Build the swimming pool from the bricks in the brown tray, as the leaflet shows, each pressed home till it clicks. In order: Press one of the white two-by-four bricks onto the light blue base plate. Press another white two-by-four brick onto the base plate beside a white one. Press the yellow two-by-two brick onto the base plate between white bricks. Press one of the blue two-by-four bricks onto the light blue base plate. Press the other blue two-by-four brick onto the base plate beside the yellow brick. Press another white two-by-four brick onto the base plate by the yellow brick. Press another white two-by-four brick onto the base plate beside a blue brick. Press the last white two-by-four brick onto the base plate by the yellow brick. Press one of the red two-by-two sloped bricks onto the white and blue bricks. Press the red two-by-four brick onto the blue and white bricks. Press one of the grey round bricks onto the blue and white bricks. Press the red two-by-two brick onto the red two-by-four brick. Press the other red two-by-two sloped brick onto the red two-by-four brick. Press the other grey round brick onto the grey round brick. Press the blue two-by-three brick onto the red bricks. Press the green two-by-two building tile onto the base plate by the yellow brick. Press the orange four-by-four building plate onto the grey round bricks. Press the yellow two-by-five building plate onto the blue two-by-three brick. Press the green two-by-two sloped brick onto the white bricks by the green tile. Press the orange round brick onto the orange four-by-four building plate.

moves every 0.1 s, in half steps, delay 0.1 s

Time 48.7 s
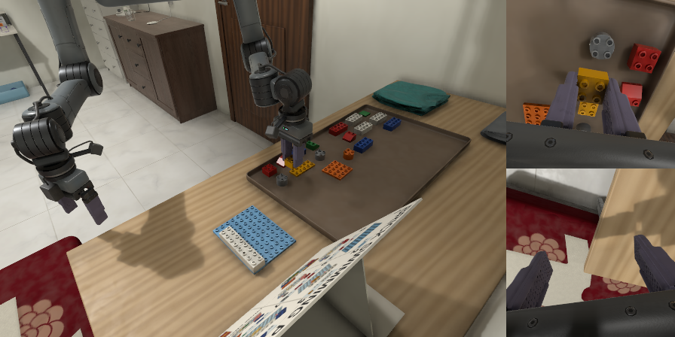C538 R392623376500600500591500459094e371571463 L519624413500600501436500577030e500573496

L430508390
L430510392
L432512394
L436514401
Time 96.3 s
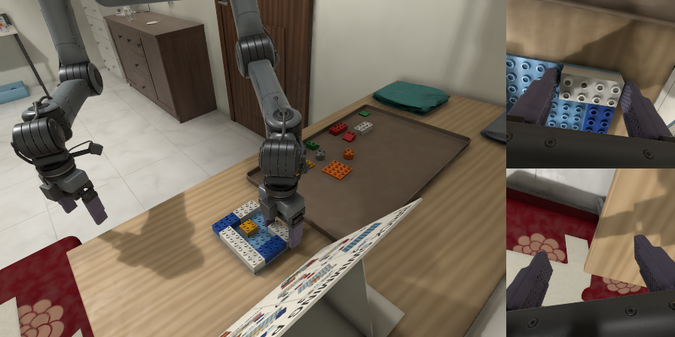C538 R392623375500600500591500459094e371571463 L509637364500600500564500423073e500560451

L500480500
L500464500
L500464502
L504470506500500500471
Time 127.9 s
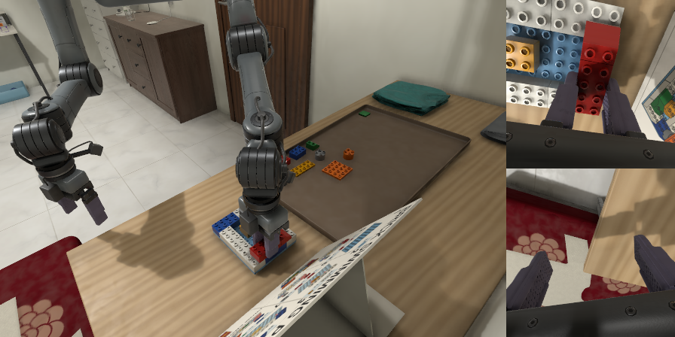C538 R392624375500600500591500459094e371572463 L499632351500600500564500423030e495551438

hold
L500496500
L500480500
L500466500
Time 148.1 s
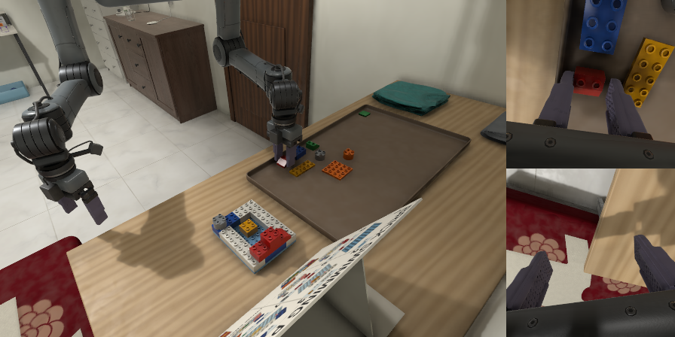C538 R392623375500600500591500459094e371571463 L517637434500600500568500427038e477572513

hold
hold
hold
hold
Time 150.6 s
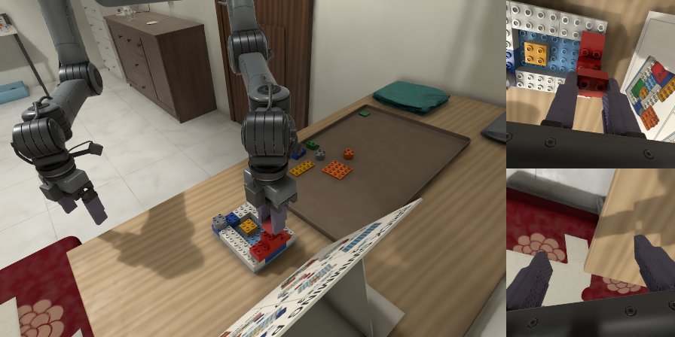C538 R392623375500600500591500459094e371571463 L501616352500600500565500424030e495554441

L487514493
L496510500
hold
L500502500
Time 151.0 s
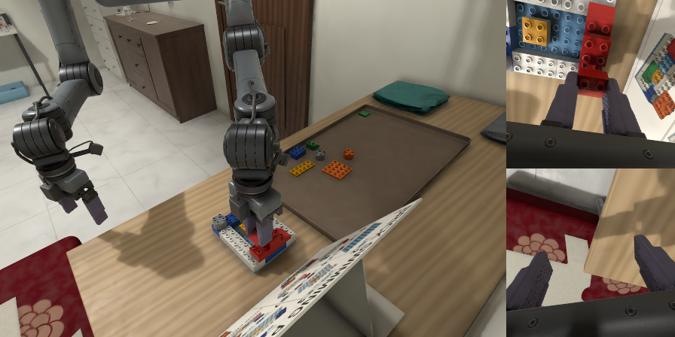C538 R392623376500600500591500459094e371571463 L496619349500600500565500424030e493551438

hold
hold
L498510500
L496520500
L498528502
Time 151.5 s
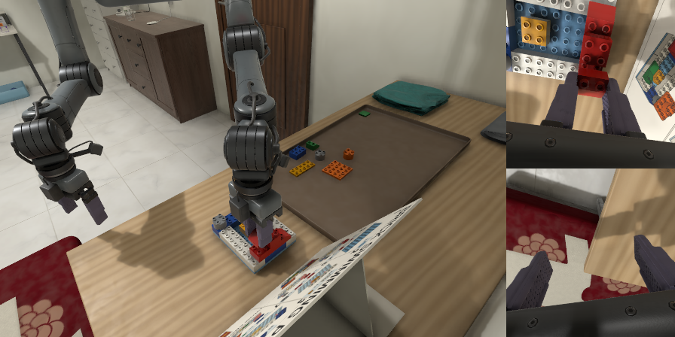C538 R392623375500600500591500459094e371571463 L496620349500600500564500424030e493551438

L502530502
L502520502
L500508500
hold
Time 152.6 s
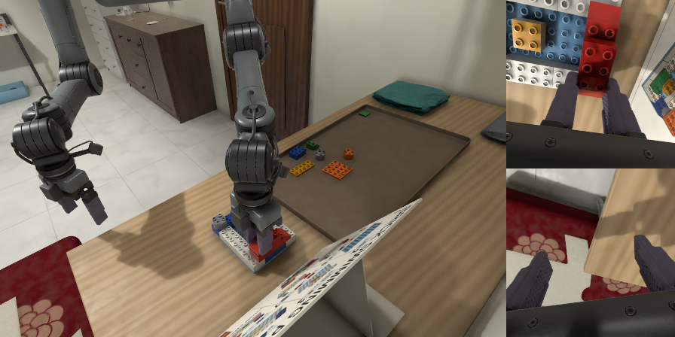C538 R392623375500600500591500459094e371571463 L496626349500600500564500423030e494550437

L499520508
L499520510
hold
hold
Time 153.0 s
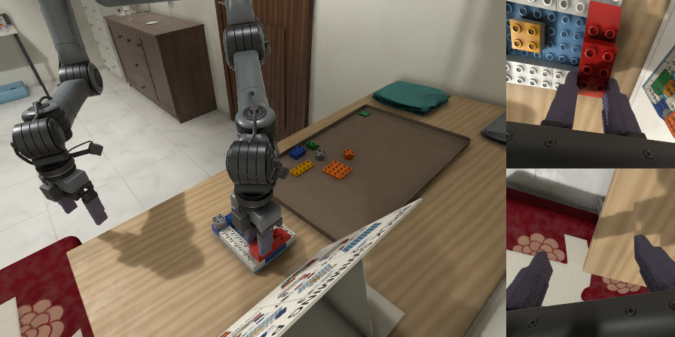C538 R392623375500600500591500459094e371571463 L496627349500600500564500423030e494550437

L500510504
L500502502500500500511
L500500500
hold
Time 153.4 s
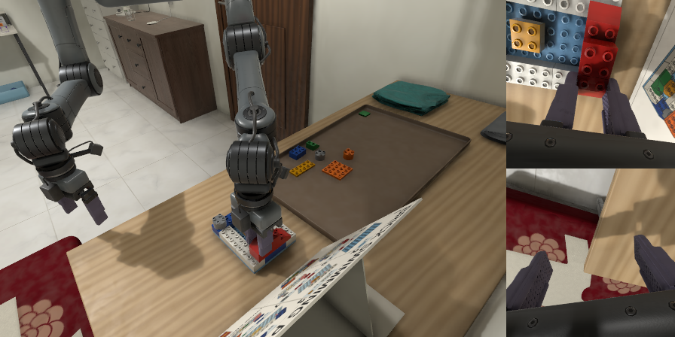C538 R392624375500600500591500459094e371572463 L496627349500600500564500423030e494550437

hold
hold
hold
R500496500 L500496500
R500482500e500482502 L500482500e498480498
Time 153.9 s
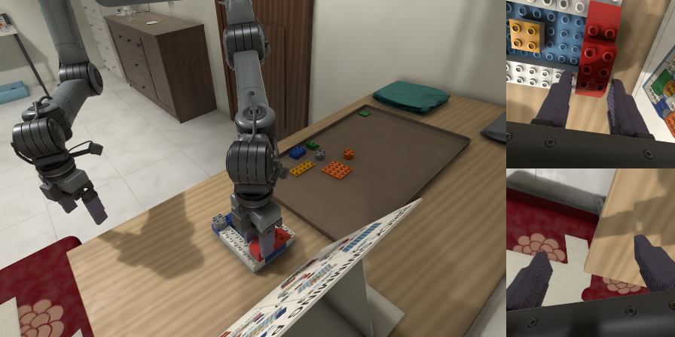C538 R392623375500600500591500459094e371572463 L496627349500600500564500423041e494550437

R500466500e500464502 L500466500e498460498
R500456498e500456502 L500454498500500500500e500454498
R500454500e500460502 L500452500e500460500
R500454500e502460502 L500454500e500462502
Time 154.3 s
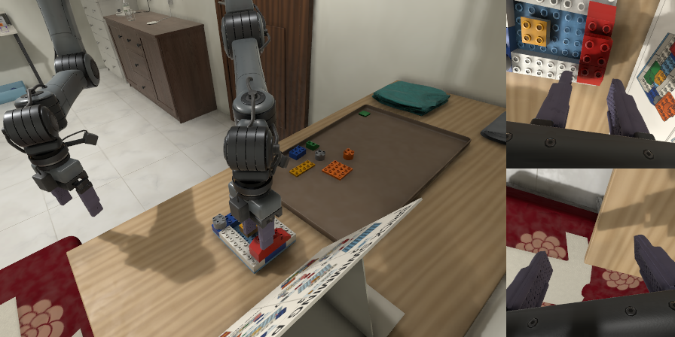C538 R392615375500600500591500459094e371565463 L496618349500600500564500423041e494543437

R500462500e500460502 L500464502e500460500
R500476500e498466502 L500478500e500462496
hold
hold
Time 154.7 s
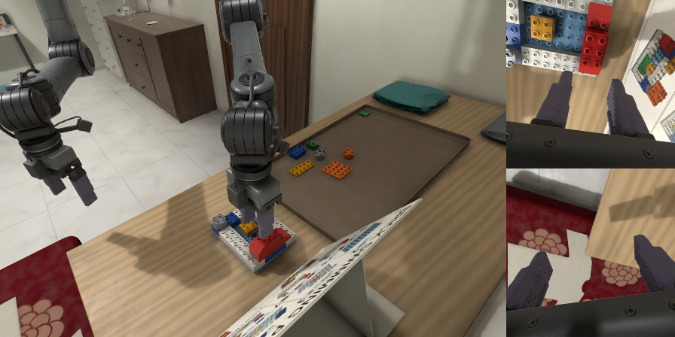C538 R392608375500600500591500459094e371556463 L496611349500600500564500423041e494535436

hold
hold
hold
L503504510
L510508525500500500503
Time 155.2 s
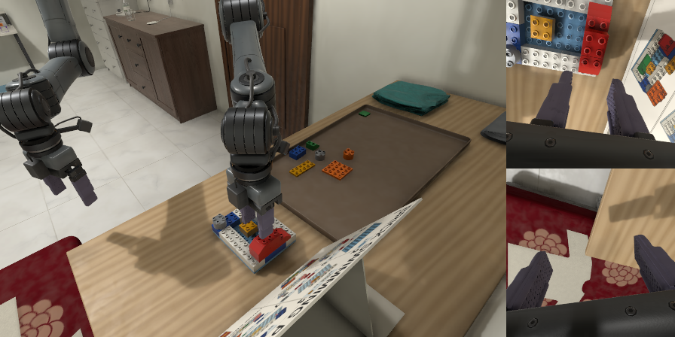C538 R392608376500600500591500459094e371556463 L496612349500600500564500423041e494534436

L528514554
L546516584500498500500
L556518607
L559520617500498500500
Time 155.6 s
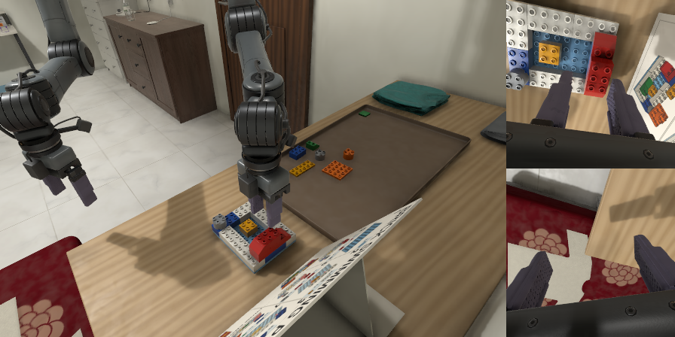C538 R392608375500600500591500459094e371556463 L502614360500600500565500424041e495544449

L561524619500496500500
L563526619
L561524617502498500500
L561524617502498500500
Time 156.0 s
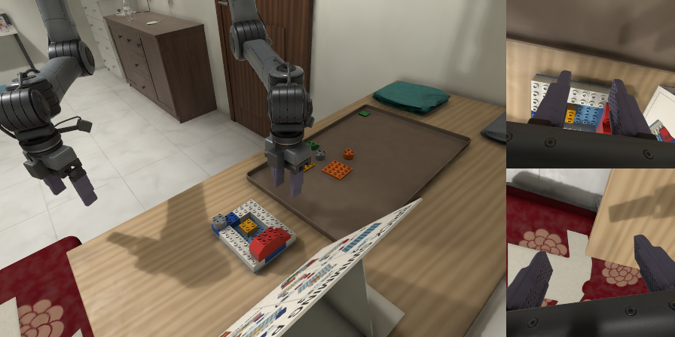C538 R392608376500600500591500459094e371556463 L516619386500600499566500425044e495556473

L559526615500498500500
L559526617500496500500
L561522617
L561520615
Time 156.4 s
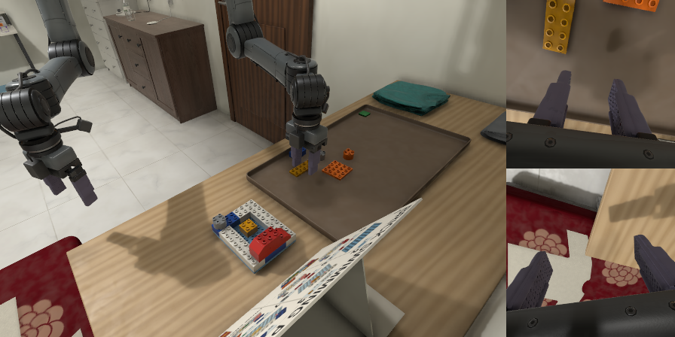C538 R392608376500600500591500459094e371556463 L530625412500600500568500427044e491559491

L556520607502498498500
L547518594
L533514563500498500500
L518510531
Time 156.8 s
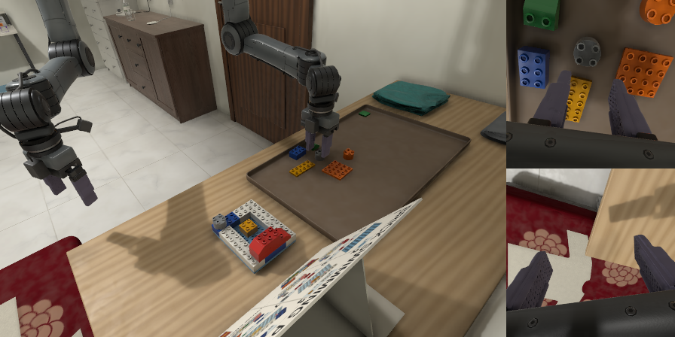C538 R392608376500600500591500459094e371556463 L543629436500600500569500427044e487559502

R500500498 L505504510
hold
hold
hold
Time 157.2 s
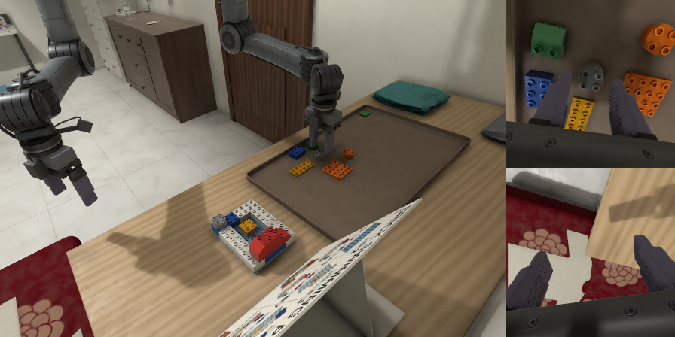C538 R392608376500600500591500459094e371556463 L545630440500600500569500428044e487559504

L500510498
L500522498
L500530500
L500532500500500500478
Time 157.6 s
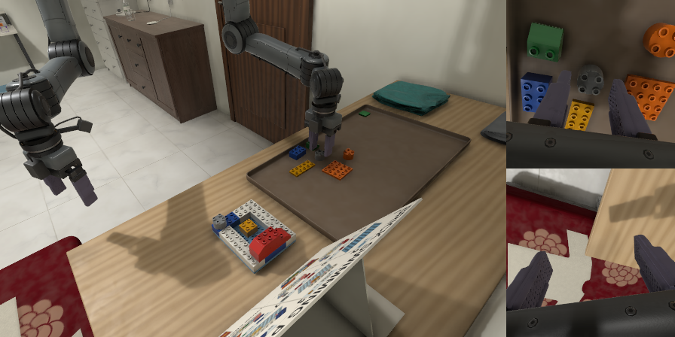C538 R392608376500600500591500459094e371556463 L545633440500600500569500428044e488559504

L498520500
hold
L500500500
hold
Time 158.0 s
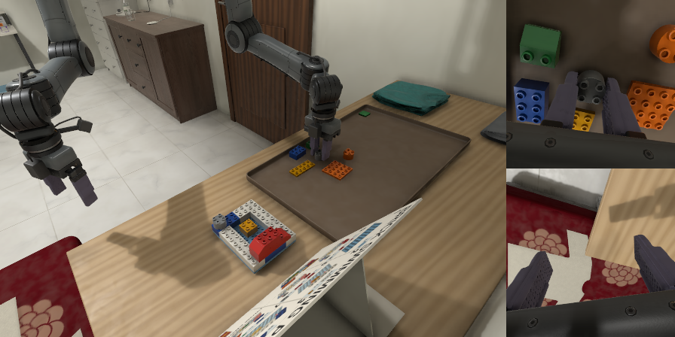C538 R392608376500600500591500459094e371556463 L545637440500600500569500428030e491559505

hold
L500498500
L500488498500500500490
L498476498
L493468491
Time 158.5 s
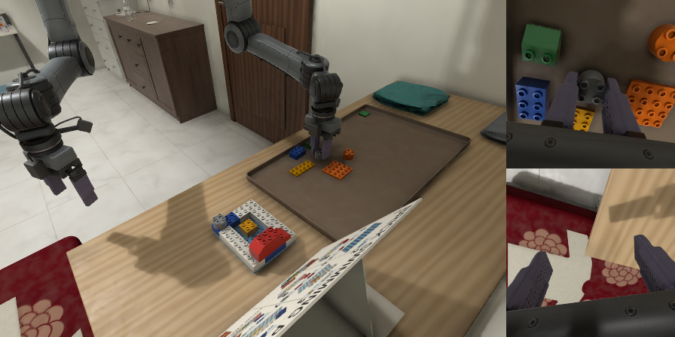C538 R392608376500600500591500459094e371556463 L545635440500600500569500428030e490559505

L481464482
L459466459502502500500
L435470435
L418474419500502500500
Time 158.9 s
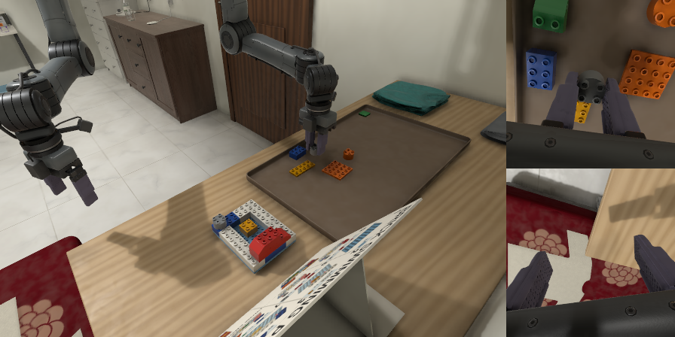C538 R392608376500600500591500459094e371556463 L538628433500600500569500427030e486559503

L413478413
L409480411500502500500
L409482409500504500500
L409486411
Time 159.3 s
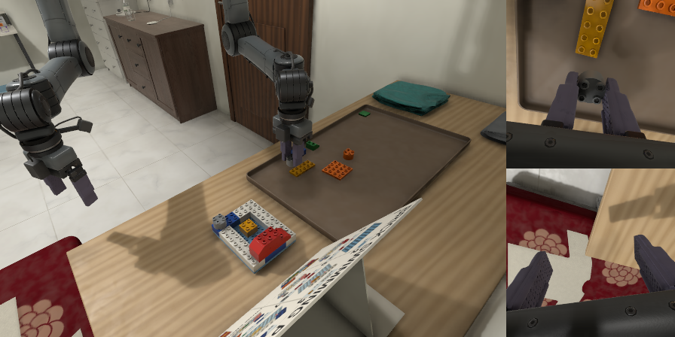C538 R392608376500600500591500459094e371556463 L518623414501600501567500426030e488559498

L409490411498502502500
L411492411498502502500
L411492411500502502500
L409494409500504500500
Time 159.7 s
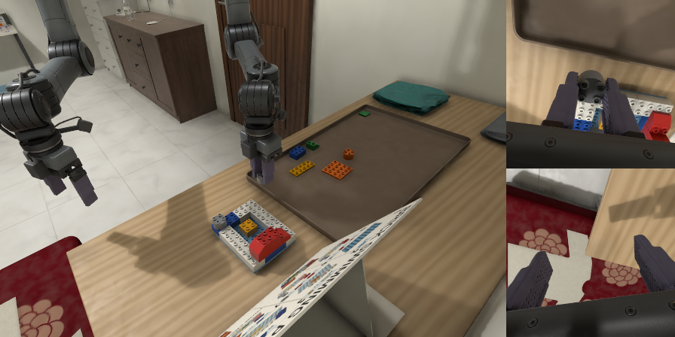C538 R392608376500600500591500459094e371556463 L497620394500600500566500425030e490558485

L409496411
L416496419
L427498430498502502500
L452500452
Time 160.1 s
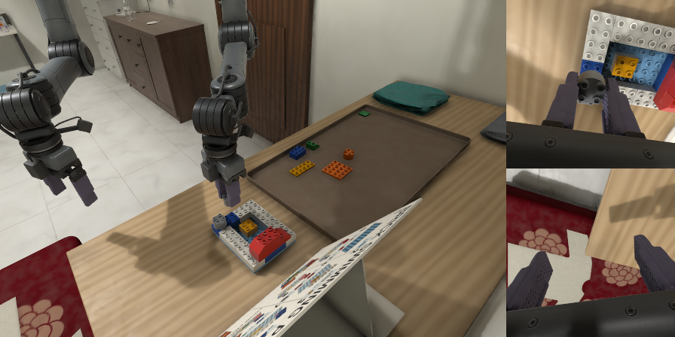C538 R392608375500600500591500459094e371556463 L478620376501600501565500424030e488554466

L474498476
L491500491500500500500
hold
hold
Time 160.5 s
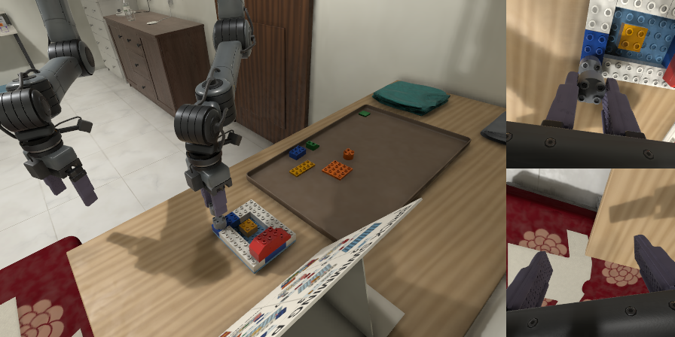C538 R392608376500600500591500459094e371556463 L472620371500600500564500423030e486551459

hold
L502508502
L502518504500498500500
L500526504
L500528502
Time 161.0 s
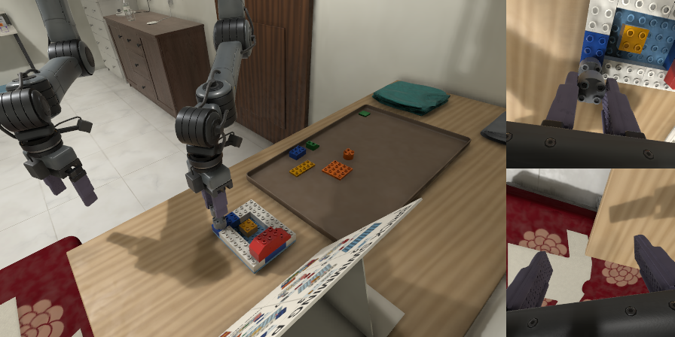C538 R392608375500600500591500459094e371556463 L473621371500600500565500424030e486551459

L500520500
L500508498
L500502500
L500502500
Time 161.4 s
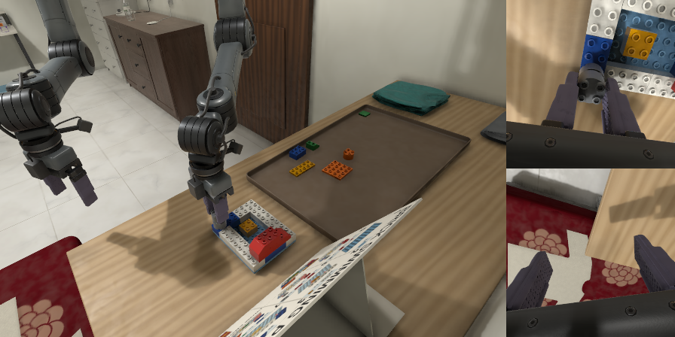C538 R392608376500600500591500459094e371556463 L472626371500600500565500424030e486550458

hold
hold
L502502500
L502504502
L502510504
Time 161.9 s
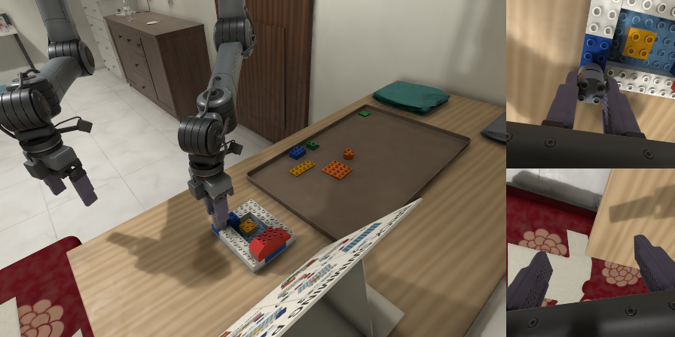C538 R392608375500600500591500459094e371556463 L472626371500600500565500424030e486550458

L502516506
L501518508
L501518510
L501518510
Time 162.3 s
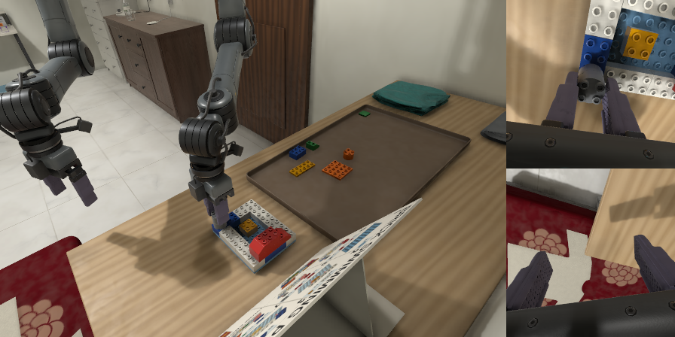C538 R392608375500600500591500459094e371556463 L473627371500600500565500424030e486550458

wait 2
L500508506
L500502502502500500511
L500500500
hold
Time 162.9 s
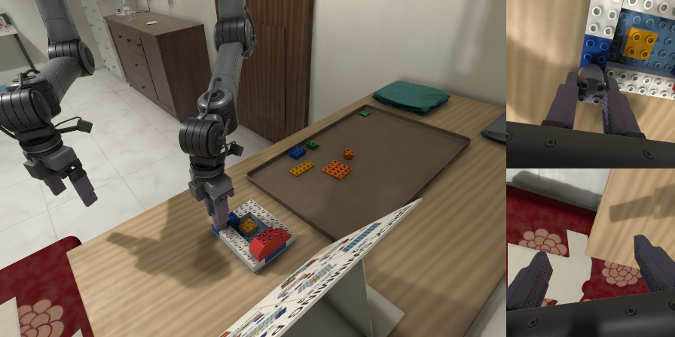C538 R392608375500600500591500459094e371556463 L473627371500600500565500424030e486550458

hold
hold
hold
L500498500
L500486500
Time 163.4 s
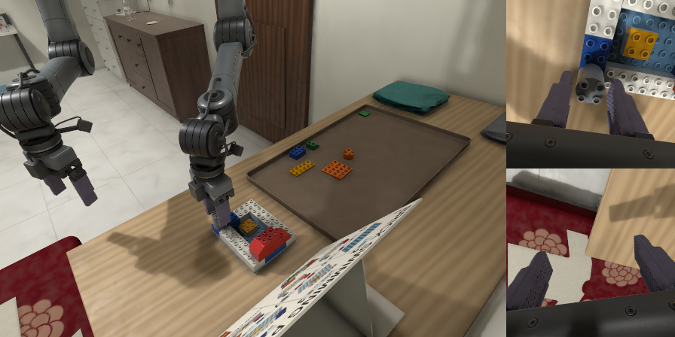C538 R392608375500600500591500459094e371556463 L473627371500600500565500424041e486550457

L500474500
L502468502
L504468506500500500507
L516476523
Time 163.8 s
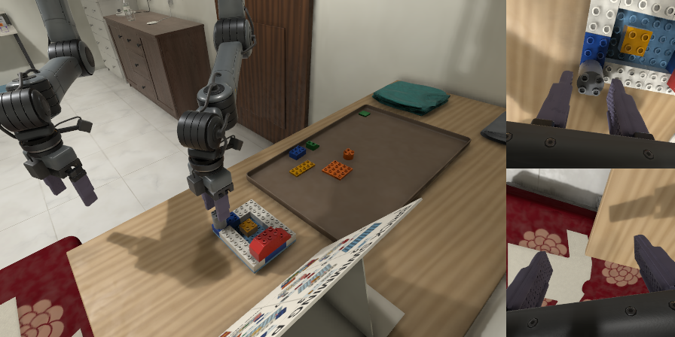C538 R392608375500600500591500459094e371556463 L473622371500600500565500424041e486551459

L533484545
L553494572500498500500
L567502590
L572508600500498500500
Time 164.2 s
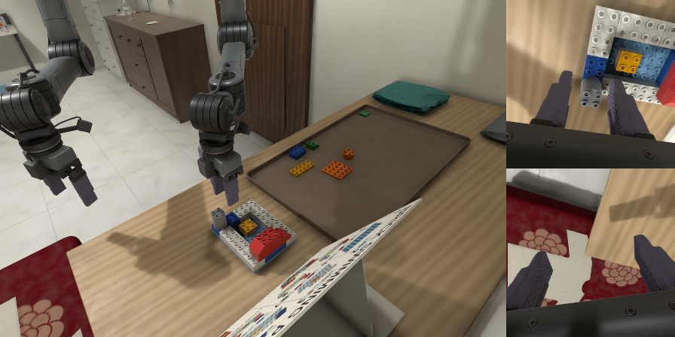C538 R392608375500600500591500459094e371556463 L480618381500600500565500424048e487555470

L574512600500496500500
L574518600
L574522600502498500500
L574524600
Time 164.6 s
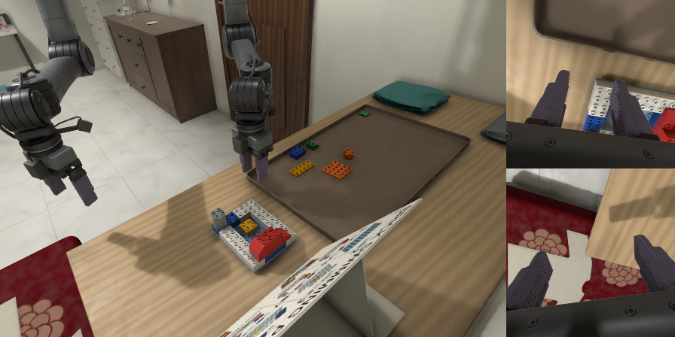C538 R392608376500600500591500459094e371556463 L497620403499600499567500426048e487559492

L572524600500498498500
L572524600500498498500
L573524598500498500500
L567520592500496500500
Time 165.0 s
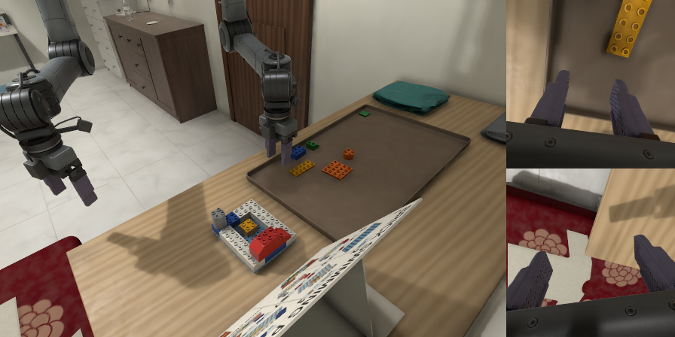C538 R392608376500600500591500459094e371556463 L514626425500600500568500426048e484558508

L558518581
L540514555
L522510528e491498507
L507506509
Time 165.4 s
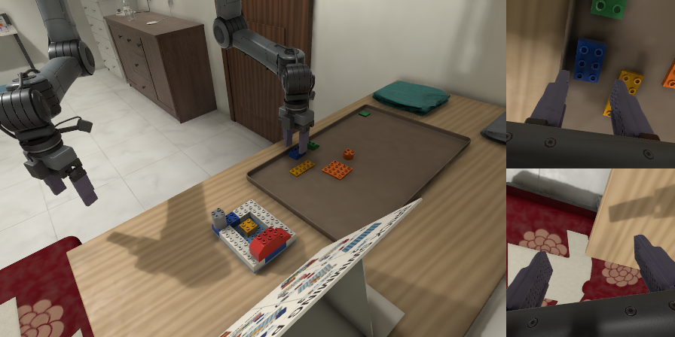C538 R392608376500600500591500459094e371556463 L527630442500600500569500428048e480557514

hold
hold
hold
L500506498
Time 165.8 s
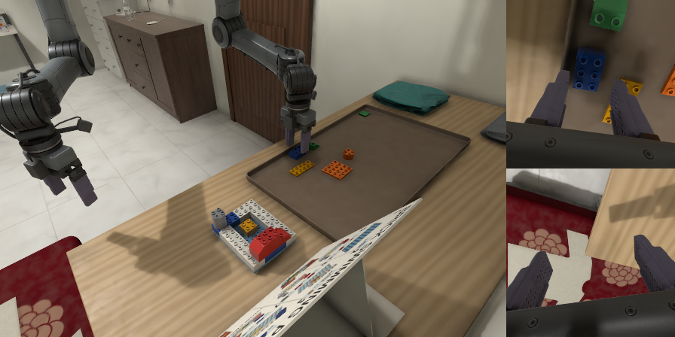C538 R392608376500600500591500459094e371556463 L528630443500600500569500428048e479557515

L500512498
L500518500
L500520500500500500490
L500512502
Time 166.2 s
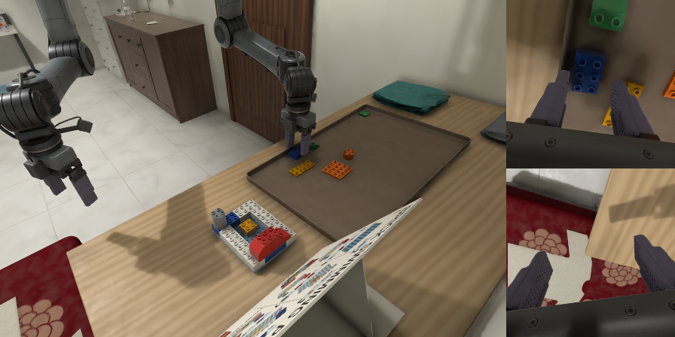C538 R392608375500600500591500459094e371556463 L528633443500600500569500428048e481557515

L500504500
hold
hold
hold
